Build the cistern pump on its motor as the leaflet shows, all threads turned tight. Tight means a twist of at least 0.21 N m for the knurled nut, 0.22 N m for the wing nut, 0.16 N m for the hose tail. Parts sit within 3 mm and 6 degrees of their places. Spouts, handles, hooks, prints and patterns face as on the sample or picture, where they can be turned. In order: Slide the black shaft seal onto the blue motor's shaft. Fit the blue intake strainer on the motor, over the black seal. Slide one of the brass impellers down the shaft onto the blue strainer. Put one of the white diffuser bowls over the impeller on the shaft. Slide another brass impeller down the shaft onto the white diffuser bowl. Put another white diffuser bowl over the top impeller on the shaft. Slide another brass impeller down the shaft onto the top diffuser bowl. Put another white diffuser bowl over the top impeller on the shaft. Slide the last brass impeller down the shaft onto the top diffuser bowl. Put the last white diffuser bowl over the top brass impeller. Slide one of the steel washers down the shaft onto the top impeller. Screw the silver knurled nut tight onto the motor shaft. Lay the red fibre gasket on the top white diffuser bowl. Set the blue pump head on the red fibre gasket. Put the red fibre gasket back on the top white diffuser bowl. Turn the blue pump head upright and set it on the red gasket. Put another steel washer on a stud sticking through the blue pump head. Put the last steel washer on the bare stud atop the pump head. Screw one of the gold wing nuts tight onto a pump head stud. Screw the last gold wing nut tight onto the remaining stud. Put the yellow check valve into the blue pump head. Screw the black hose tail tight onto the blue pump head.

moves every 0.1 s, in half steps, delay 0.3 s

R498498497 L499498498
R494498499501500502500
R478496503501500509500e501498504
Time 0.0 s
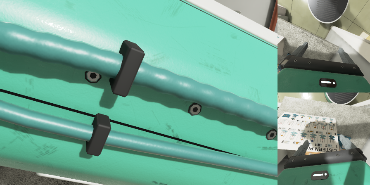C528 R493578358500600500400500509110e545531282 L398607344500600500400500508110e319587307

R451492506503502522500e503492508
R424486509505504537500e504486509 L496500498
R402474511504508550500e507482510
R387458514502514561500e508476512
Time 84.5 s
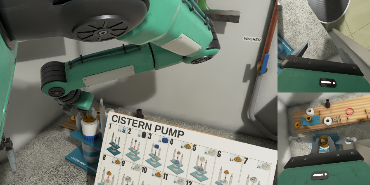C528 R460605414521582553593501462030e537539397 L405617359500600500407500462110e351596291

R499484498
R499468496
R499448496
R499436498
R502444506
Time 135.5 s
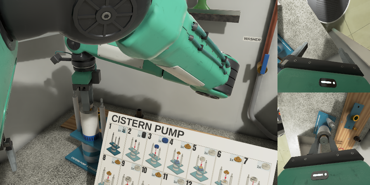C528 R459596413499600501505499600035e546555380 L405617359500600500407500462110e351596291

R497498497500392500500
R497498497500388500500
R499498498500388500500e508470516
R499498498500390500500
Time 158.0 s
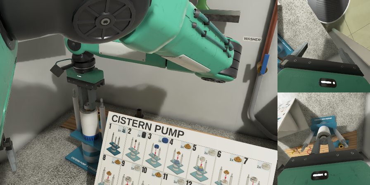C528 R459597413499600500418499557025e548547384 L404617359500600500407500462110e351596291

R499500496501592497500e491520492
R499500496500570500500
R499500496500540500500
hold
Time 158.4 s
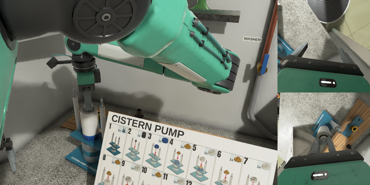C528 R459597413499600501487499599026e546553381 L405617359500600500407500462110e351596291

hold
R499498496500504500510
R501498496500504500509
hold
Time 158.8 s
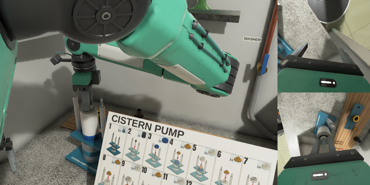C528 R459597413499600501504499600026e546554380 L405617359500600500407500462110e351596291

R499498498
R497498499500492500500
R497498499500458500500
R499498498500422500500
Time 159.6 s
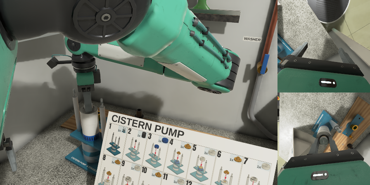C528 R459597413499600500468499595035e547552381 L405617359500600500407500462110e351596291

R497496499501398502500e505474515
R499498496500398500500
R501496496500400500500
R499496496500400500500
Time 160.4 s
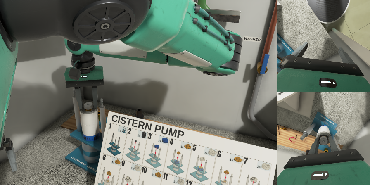C528 R459597413499600501403500476035e549543386 L405617359500600500407500462110e351597291

R499498496500400500500e499480511
R497496497500404500500
R499496498500420500500
R499496498500440500500
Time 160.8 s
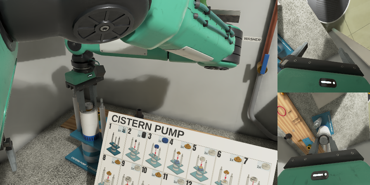C528 R459597413499600500453500412035e549539389 L405617359500600500407500462110e351597291

R499486496500468500500
R499476498500488500500
R506468500500496500500
R516468505500494500500
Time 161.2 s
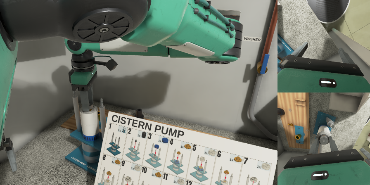C528 R459597413500600500495500400035e549537389 L405617359500600500407500462110e351597291

R536476513500484500500
R556488523502474499500
R573500528502468499500
R578512530500466500538
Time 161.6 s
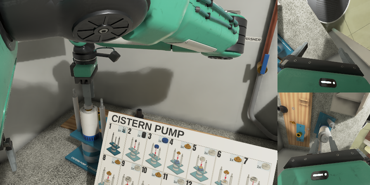C528 R463591414499600500503500400035e553532389 L404617359500600500407500462110e351597291

R581530532500464500500
R579548532500464500500
R576560531502466499500
R574564530502466499500
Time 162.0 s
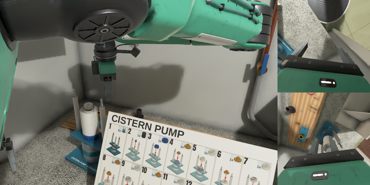C528 R477592420499600500524501403048e560527383 L405617359500600500407500462110e351597291

R575566527501466497500
R575566527502466499500
R573564528502466499500
R573564528500466500500
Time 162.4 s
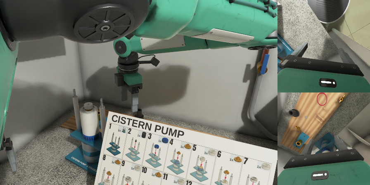C528 R493606428499600501548501412073e566524377 L405617359500600500407500462110e351597291

R573566528500466500500e498506501
R573566528502468499500
R569564527502470499500
R563564523502472499500
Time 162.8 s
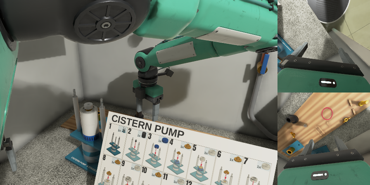C528 R509620434499600500568501427073e568524374 L405617359500600500407500462110e351597291

R546560516502478499500
R526558508502486499500
R511546502
R504532499
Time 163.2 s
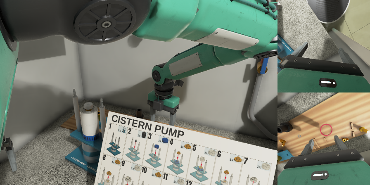C528 R523635440499600501582501443073e567527375 L405617359500600500407500462110e351597291

R501514497
R499502496500500500500
hold
hold
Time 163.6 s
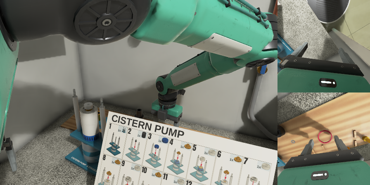C528 R526644442499600502585501447073e564533376 L404617359500600500407500462110e351597291

hold
hold
R497496499
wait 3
R501504496
R504512494
R504520492
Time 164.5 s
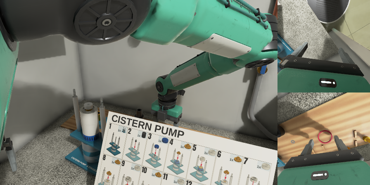C528 R525644442499600502585501447073e564533376 L405617359500600500407500462110e351597291

R502524493498500501500
R499520496
R499512498
hold
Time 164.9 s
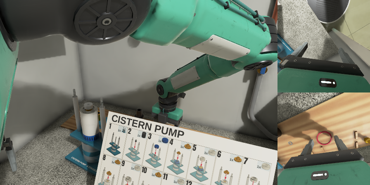C528 R526648441499600501585501447073e563534376 L405617359500600500407500462110e351597291

hold
hold
R499502498500500500480
hold
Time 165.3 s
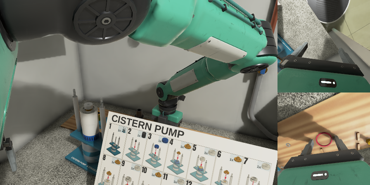C528 R526650441499600501585501447074e562536377 L404617359500600500407500462110e351597291

hold
hold
R501494496
R501482496
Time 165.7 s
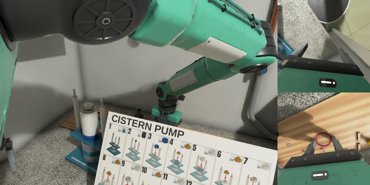C528 R526650441499600501585501447056e562537377 L404617359500600500407500462110e351597291

R497462499
R491440499
R480430498
R461430497
R439432495
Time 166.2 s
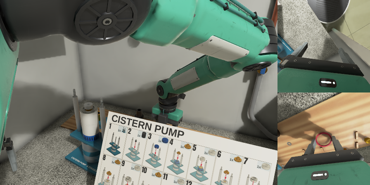C528 R526645441499600501585501447056e564532376 L405617360500600500407500462110e351597291

R422434493
R415432493e489490518
R412432490
R413432487
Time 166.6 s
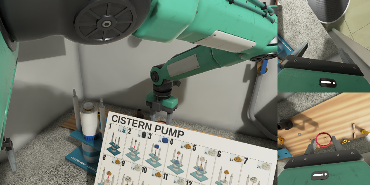C528 R518632440499600501585501447056e566529376 L405617359500600500407500462110e351597291

R411434482
R415434474
R418430469
R421430461
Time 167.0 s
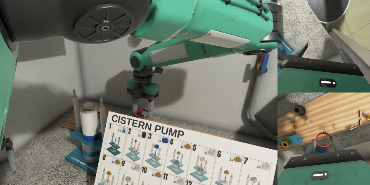C528 R500618439499600501585501447056e564527379 L404617359500600500407500462110e351597291

R425432454
R429434446
R429432442
R436436442e475496525
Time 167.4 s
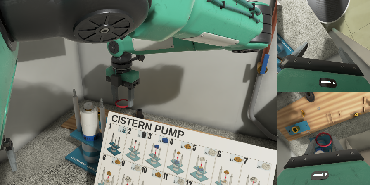C528 R483604432499600501585501447056e560527383 L405617359500600500407500462110e351597291

R441442446
R448458454499502498500
R461480465
R475508475
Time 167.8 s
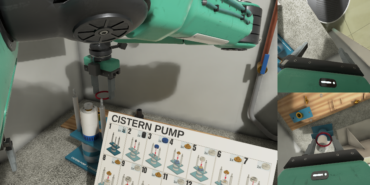C528 R469590421499600501585501447056e556527387 L405617359500600500407500462110e351597291

R486530484
R492536490
R496526495
R499514496
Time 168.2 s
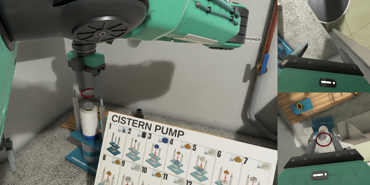C528 R460587413500600501584500446056e551530391 L404617359500600500407500462110e351597291

hold
hold
hold
R496508499
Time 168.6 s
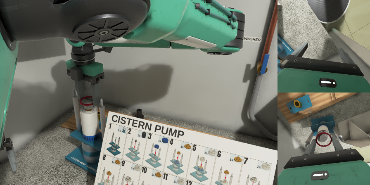C528 R460592413500600501584500446056e550532391 L405617359500600500407500462110e351597291

R493518498501498502500
R495526498
R497526497
R499524496
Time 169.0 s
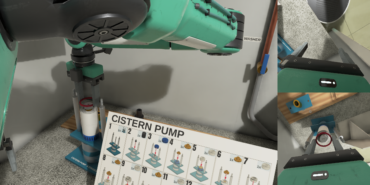C528 R459594413500600500584501446056e550533391 L405617359500600500407500462110e351597291

R499516496
R499508498
hold
hold
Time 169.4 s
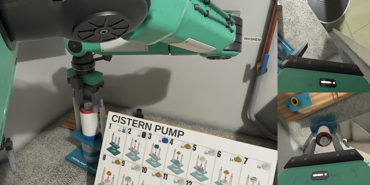C528 R459599413499600501585501447056e549534391 L405617359500600500407500462110e351597291

R499502498500500500508
hold
hold
hold
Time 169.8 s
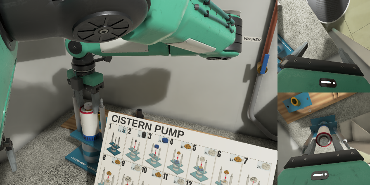C528 R459599413499600501585501447056e549535390 L405617359500600500407500462110e351597291

R501494496
R499482496
R500458500504500499500
R501434502511500494500
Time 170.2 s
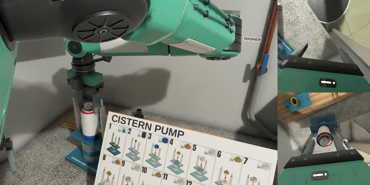C528 R459599413500600500585501447064e549535391 L404617359500600500407500462110e351597291

R501426502518500490500
R500432506523500486500
R499454515523500486500
R498482526517500488500
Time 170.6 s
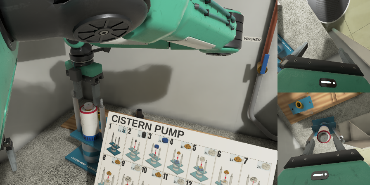C528 R459590413502600506585501447064e549532391 L405617359500600500407500462110e351597291

R497512539512500492500
R495540554510500492500
R495558567509500495485
R494566574509500495500
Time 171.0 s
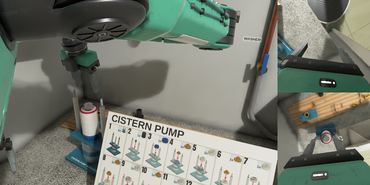C528 R459583418511597520585501447064e546530395 L404617359500600500407500462110e351597291

R491570579511500494500
R491570579511500494500
R491570579511500494500
R493570578511500494500e455522516
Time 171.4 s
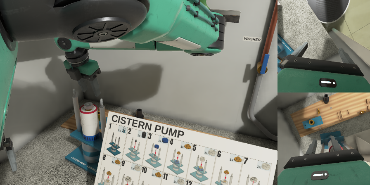C528 R458595433515595526585501447049e541534397 L405617359500600500407500462110e351597291

R493570578509500495500
R492568575509500497500
R493570560509500497500
R497568539
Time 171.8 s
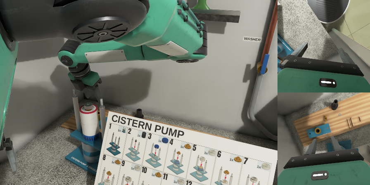C528 R456610451520593532585501447049e532540400 L404617359500600500407500462110e351597291

R498556520504498499500
R498540507
R499526498
R499510498
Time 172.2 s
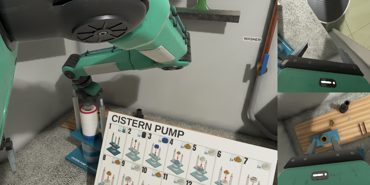C528 R455625463522591536585501447049e523546401 L404617359500600500407500462110e351597291

hold
hold
hold
R499506498
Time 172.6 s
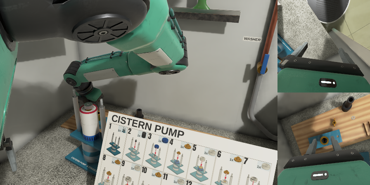C528 R455630463521590537585501447049e520548400 L405617359500600500407500462110e351597291

R499516498
R499528496
R499534496
R499528496
R499516498
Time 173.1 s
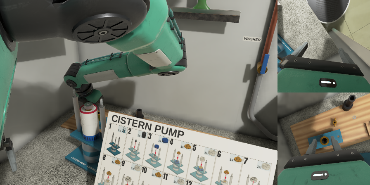C528 R455632464521590537585502447049e520549400 L405617359500600500407500462110e351597291

R499506498
hold
hold
R499496498500500500460
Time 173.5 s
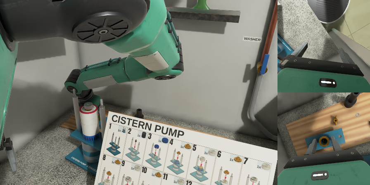C528 R455638464521590537585501447049e518552399 L405617359500600500407500462110e351597291

R499496498500500500460
R499498498500502500460
R499498498500502500490
R499496498500500500490
R499486498501500497490
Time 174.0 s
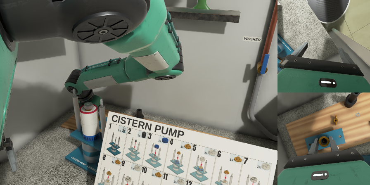C528 R455638464521591537585502447033e518552399 L405617359500600500407500462110e351597291

R499472498
R499450496500500500500
R501432491
R509422482
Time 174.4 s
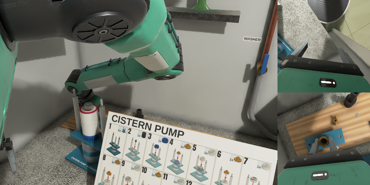C528 R455637464522590537585501447033e518552399 L405617360500600500407500462110e351597291

R516422471500502500500
R524418458e548462498
R531416447500504500500e555458494
R533416442500504500500
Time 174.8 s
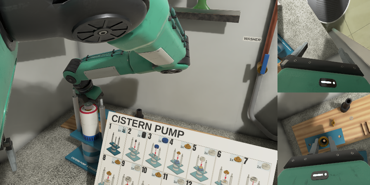C528 R456625462522590537585501447033e523547400 L404617359500600500407500462110e351597291

R531416441500504500500
R525416438500504500500
R520416436499506498500
R510418429499506498500
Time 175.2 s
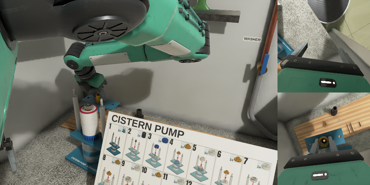C528 R462609452522590536583502445033e535538399 L405617359500600500407500462110e351597291

R496420427500506500500
R487426424
R478432423499504498500
R472436425499506498500
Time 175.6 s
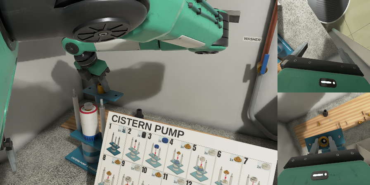C528 R467592438524590535582501442033e544532396 L405617359500600500407500462110e351597291

R470442432500506500500e472484524
R475462445e477474525
R482482460500502500500e482472521
R488508472e486482513
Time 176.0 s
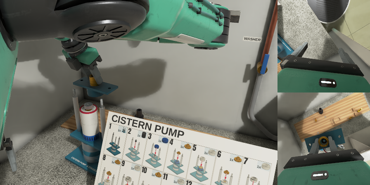C528 R463576421525590534579501439033e541529399 L404617359500600500407500462110e351597291

R492524484e494496506
R497526492
R499518496
hold
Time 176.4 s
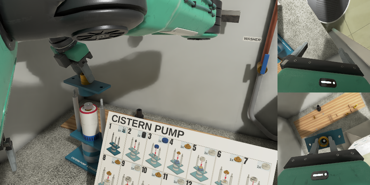C528 R460574414526590534578501438033e539525401 L404617359500600500407500462110e351596291

R499498496
hold
hold
R499500496
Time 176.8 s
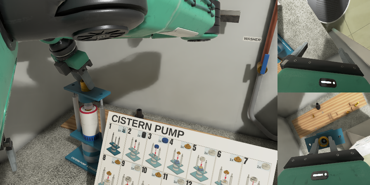C528 R460578414526591534578501438033e538526401 L405617359500600500407500462110e351597291

R499506498
R499508498
R499506496
R499506496
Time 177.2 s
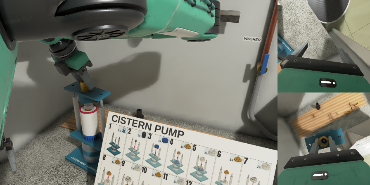C528 R460579413526591534578501438033e538526401 L405617359500600500407500462110e351597291

R499506496
hold
hold
hold
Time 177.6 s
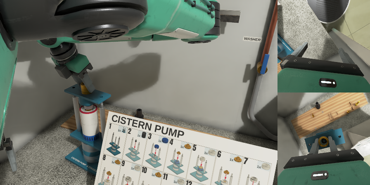C528 R460581414526591534578501438033e539528401 L405617359500600500407500462110e351597291

R497506497
R497514497
R499518496
R499516496
R499514496
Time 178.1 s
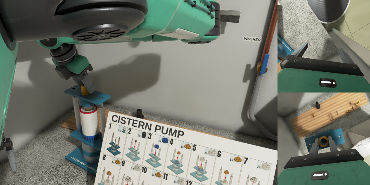C528 R460582414526591534578501438033e538528401 L405617359500600500407500462110e351597291

R499510496
R499504496
hold
R499500498
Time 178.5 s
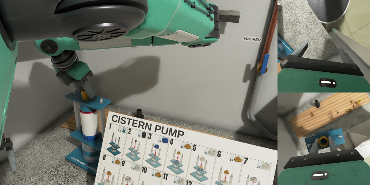C528 R460587414526591534578501438033e538530400 L405617359500600500407500462110e351597291

hold
R499502498499500498513
hold
hold
hold
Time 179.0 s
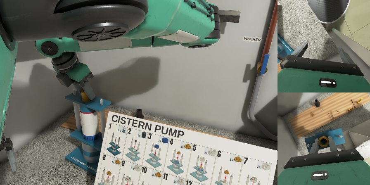C528 R460587414525591534578501438033e538530400 L405617359500600500407500462110e351596291

R499494496
R499484496
R499470496501500502486
R501452497499500503500
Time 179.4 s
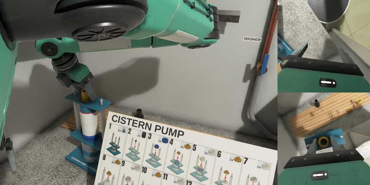C528 R460588414526591534578501438046e538530400 L404617360500600500407500462110e351597291

R504442499497500503500
R505454502495500504500
R508480510495500504500
R513514525495500504500
